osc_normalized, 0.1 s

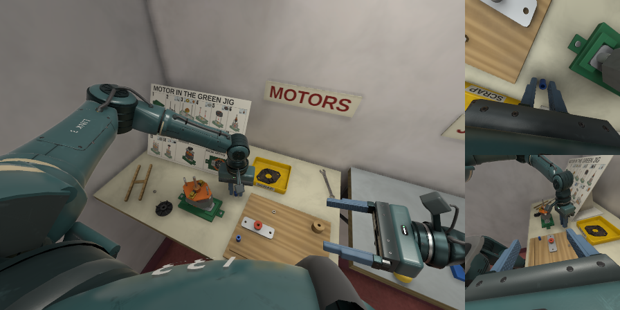R 340 -85 200, 1 95 -31, 100 -1 0, 92. L 444 171 20, -2 0 -100, -25 97 0, 23. Base. Head 24 44. Camera 105 33 555, 66 29 -69, 41 -91 0

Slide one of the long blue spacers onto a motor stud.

[0.000, 0.000, 0.000, 0.000, 0.000, 0.000, -0.67, 0.000, 0.000, 0.000, 0.000, 0.000, 0.000, 0.58, 0.000, 0.000, 0.000, 0.000, 0.000]
